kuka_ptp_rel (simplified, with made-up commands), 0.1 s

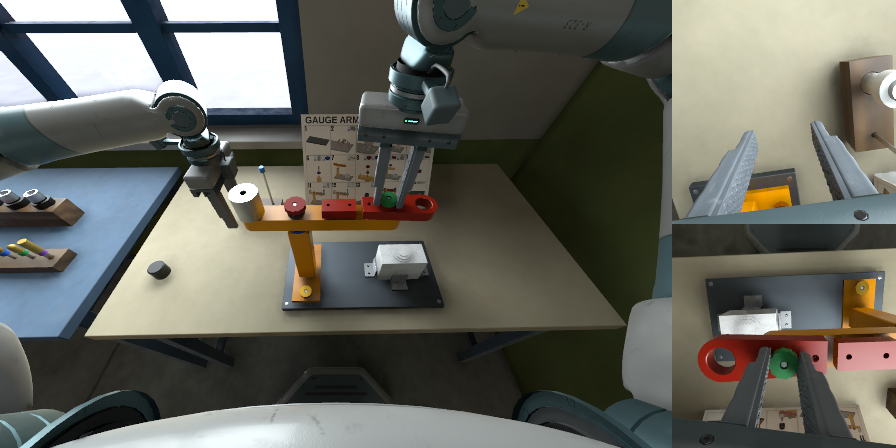R joints 112 31 -83 124 -64 94 -75, 427 -95 284, 0 0 -100, 17 99 0, 29. L joints 97 52 -91 120 95 -91 -22, 520 258 142, 0 0 -100, 100 1 0, 57. Torso joints 652. Base. Head 0 50. Camera 132 1 565, 64 0 -77, 0 -100 0

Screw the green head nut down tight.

R: PTP_REL {A1 1.70, A2 0.03, A3 -2.00, A4 -0.04, A5 0.58, A6 -1.50, A7 11.89}
R: GRIP(0.2)
